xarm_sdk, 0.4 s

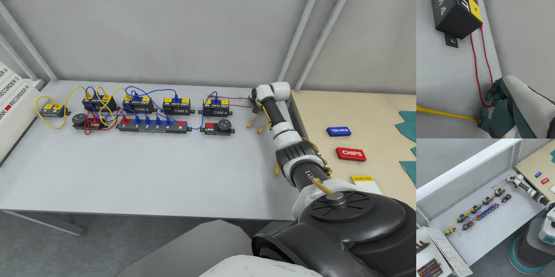R 558 -598 778, 5 -37 -93, 99 14 0, 6, tips 17 32 106, 18 62 107, 6 43 74, -10 40 66, -21 39 60. Base. Head -29 50. Camera 88 -42 1403, 52 -31 -80, -48 -88 3
arm.set_servo_cartesian([558.0, -597.8, 778.2, 180.0, 22.1, 97.9])
arm.set_gripper_position(50)
arm.move_thumb(17.1, 31.9, 106.3)
arm.move_index(17.9, 61.7, 107.3)
arm.move_middle(6.2, 43.4, 74.2)
arm.move_ring(-9.8, 40.1, 66.3)
arm.move_little(-21.4, 38.9, 60.1)
base.move(0.0, 0.0, 0.0)
head.move(-28.6, 49.7)

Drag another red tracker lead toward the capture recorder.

arm.set_servo_cartesian([557.2, -597.9, 776.0, 180.1, 22.0, 97.9])
arm.set_gripper_position(0)
arm.move_thumb(17.1, 36.9, 106.3)
arm.move_index(18.0, 56.2, 107.5)
arm.move_middle(5.4, 43.5, 74.2)
arm.move_ring(-9.8, 40.1, 66.6)
arm.move_little(-20.8, 39.0, 59.5)
base.move(0.0, 0.1, 0.0)
